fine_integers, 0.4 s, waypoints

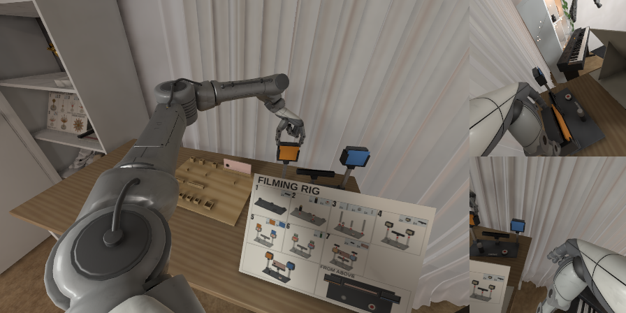R 649 -147 320, -10 28 -95, 98 21 -4, 104, tips 9 -10 133, 25 112 135, 7 113 135, -11 113 131. L 723 379 231, -9 -8 -99, -64 76 0, 44, tips 12 -9 134, 17 -90 135, 7 -48 68, -11 -46 60. Base. Head 46 33. Camera 123 70 586, 58 61 -55, 72 -69 0
64855,-14668,32040,-18092,-22358,-2286,10370,876,-998,13307,2489,11226,13492,652,11268,13534,-1137,11309,13134,72306,37875,23143,10396,-28471,611,4416,1174,-878,13383,1683,-8995,13539,687,-4833,6763,-1080,-4649,6011,0,0,0,8092,5718

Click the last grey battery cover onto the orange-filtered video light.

64876,-14657,32025,-18092,-22359,-2286,10370,877,-993,13308,2491,11222,13493,654,11266,13535,-1140,11305,13136,72337,37877,23112,10397,-28469,613,5457,1033,-122,13377,1679,-9982,13567,687,-4733,7063,-1080,-4549,6311,5,-3,-2,8087,5717
